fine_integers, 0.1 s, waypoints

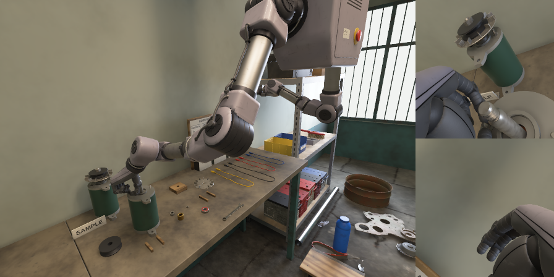R 543 -221 428, 71 29 -65, 60 24 76, 36, tips 15 22 124, 23 73 126, 5 73 125, -11 40 66, -27 38 59. L 398 550 154, 0 0 -100, -84 -54 0, 0, tips 15 -35 108, 22 -55 109, 5 -44 74, -11 -40 66, -27 -37 59. Base. Camera -305 738 556, 74 -61 -29, -65 -76 -6
54348,-22135,42823,13914,20661,9538,3612,1470,2150,12433,2279,7274,12570,500,7252,12517,-1132,4025,6615,-2704,3756,5934,39786,54981,15421,27552,-15027,35,0,1509,-3516,10842,2160,-5513,10918,500,-4357,7399,-1126,-3960,6608,-2695,-3714,5939,0,0,0

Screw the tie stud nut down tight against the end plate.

54419,-22064,42853,13897,20687,9572,3625,1476,2132,12434,2294,7275,12568,500,7255,12513,-1150,4018,6550,-2730,3731,5820,39937,55014,15417,26285,-17156,-24,0,1596,-3994,10564,2155,-5072,10660,500,-4364,7177,-1130,-4005,6347,-2694,-3761,5757,6,-25,0
